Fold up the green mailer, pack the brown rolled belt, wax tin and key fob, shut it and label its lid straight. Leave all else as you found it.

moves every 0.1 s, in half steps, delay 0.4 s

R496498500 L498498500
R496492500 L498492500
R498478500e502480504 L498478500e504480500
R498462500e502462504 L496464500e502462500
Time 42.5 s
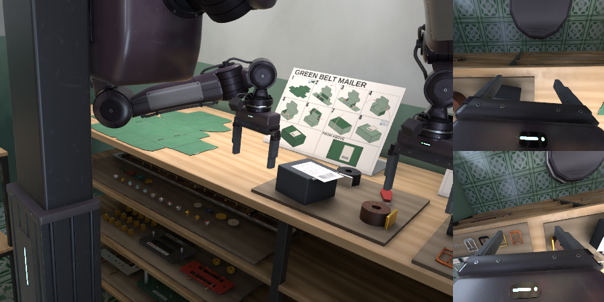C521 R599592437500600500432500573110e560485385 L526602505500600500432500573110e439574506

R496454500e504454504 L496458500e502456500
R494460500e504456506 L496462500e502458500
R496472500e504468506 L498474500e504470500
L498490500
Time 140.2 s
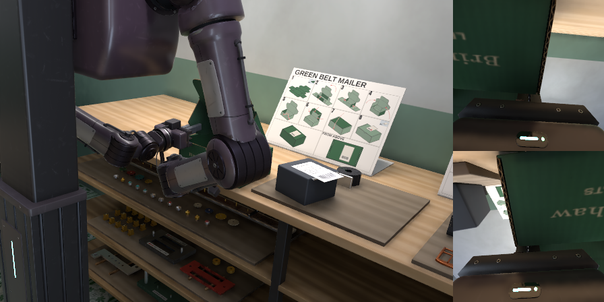C521 R528601533565491576424500565002e511571423 L488600567565491576424500565002e379570520

hold
L498500498
R498498500
R498498498
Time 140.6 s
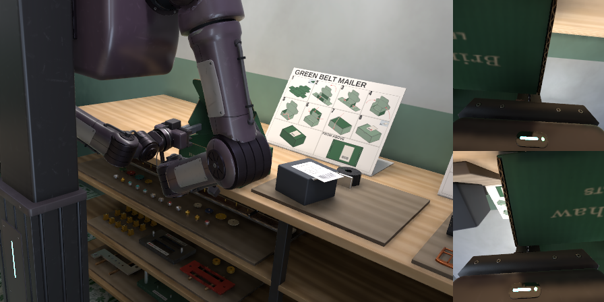C521 R528601533565491576424500565002e511571423 L488600567565491576424500565002e379570520

R478496476e479502479
R447496448500500500529e452500446
R462488435496492500500e482480419
R504474440488478497500e552450409
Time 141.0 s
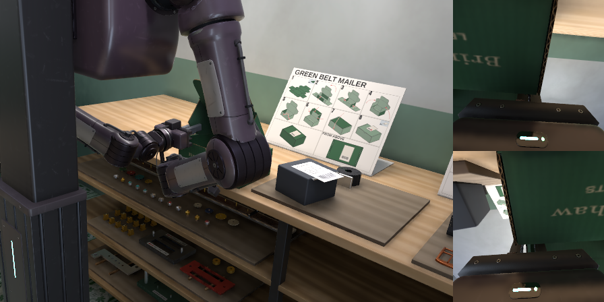C521 R528600533565491576424500565018e511571423 L488600567565492576424499565002e379570520

R548464451482466495500
R577460465480460495500
R582454478476458494500
R567446489473454490500
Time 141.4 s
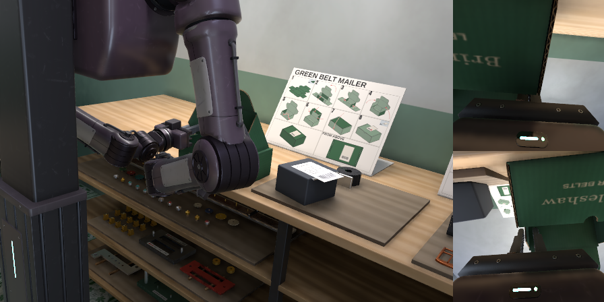C521 R521599524563492577423501564023e506570412 L488600567565492576424499565002e379570520

R548438501469450486500
R527438518467450484500
R508438531465452482500
R489440541463452481500
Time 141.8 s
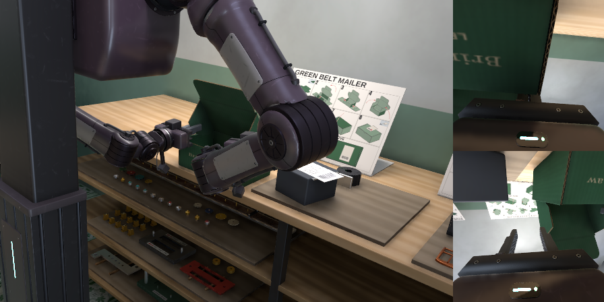C521 R535591516539504592408512538047e533547396 L489600566565492576424500565002e379570520

R472442550463454481500
R458448553463460481500
R448454555463466481500
R438460554463468481500
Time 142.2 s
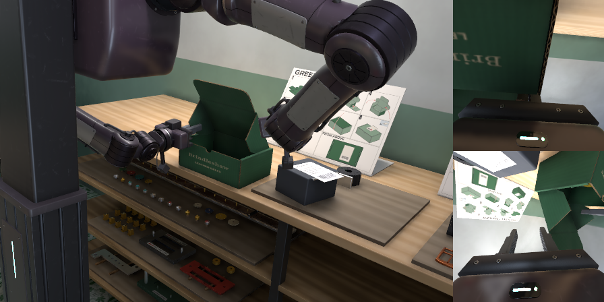C521 R542577520505524597404528498047e548516392 L489600566565492576424500565002e379570520

R430464553461470481500e544568639
R420468551457472481500e543546683
R409472546455474481500e531512711
R409488536459478481500e510480697
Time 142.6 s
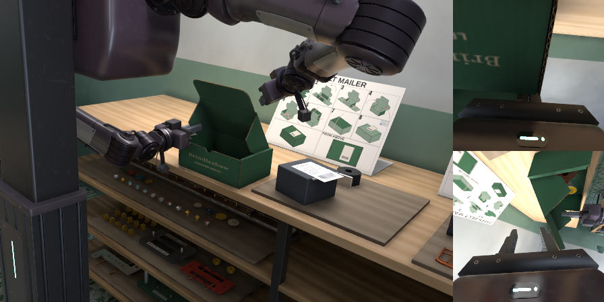C521 R534566532482550585415536461047e552517399 L489600566565492576424499565002e379570520

R426530521473488486500e502468620
R447568508488496493500e501478544
R470586498e498504504
R486586495496498504500e494522494
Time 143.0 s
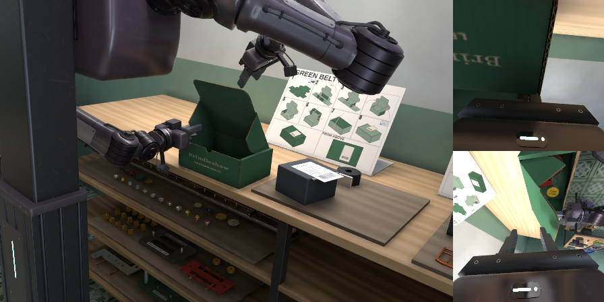C521 R518558543475575561431530434047e561527435 L489600566565492576424499565002e378570520

R502582502489500509500
R511568513487502511500
R513556517489502511500
R511544513493500508500
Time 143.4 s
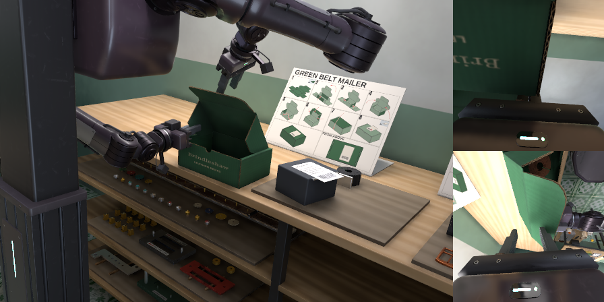C521 R506569547477584550437526427047e561522451 L488601567564491576424499565002e379570519

R508524505
R502508498500500500500
hold
hold
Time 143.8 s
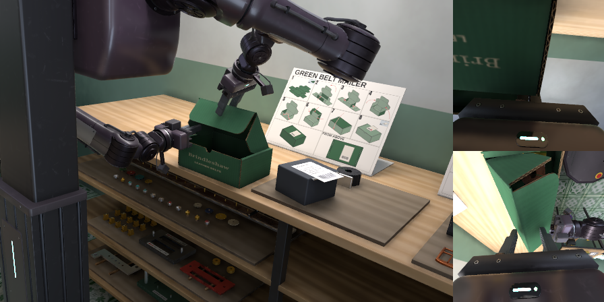C521 R507584549470586542435514425047e559527453 L488601567564492576423499564002e379570519

L498496498500502498514
hold
hold
hold
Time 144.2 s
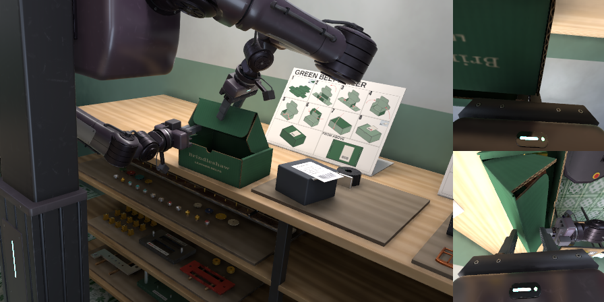C521 R507586550469586540435512425048e558528454 L488601567564492576424499564002e379570519

hold
hold
L495502492
L478504472
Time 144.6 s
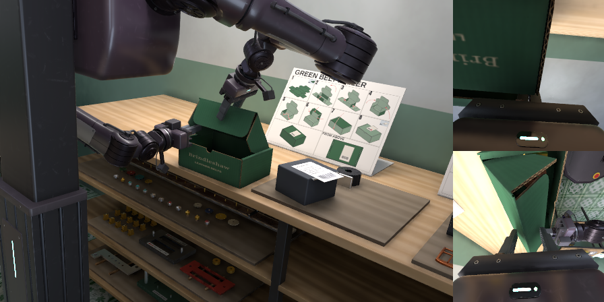C521 R507586550469586540435512425048e558528454 L488601567565492576424499565003e378570520

L459504453
L450504444
R498508496504500496500 L446506438
R493518489515500487500 L441508432
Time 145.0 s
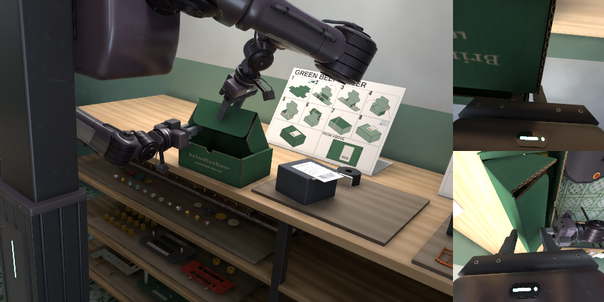C521 R507586550469586541435513425048e558528454 L488600566565492576424500565016e378570519

R487530481523500480500 L444506436e467482456
R485534479528500476500 L467502462
R487534481530500476500
R487536485530500476500
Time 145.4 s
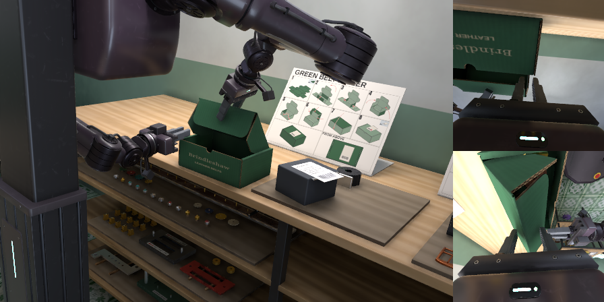C521 R507586549470586542436514425048e558528453 L478602554565492576424500565016e371567514

R489538487528500476504
R491538487528500476500
R493534485521502481500
R493518483500502500500e499502492
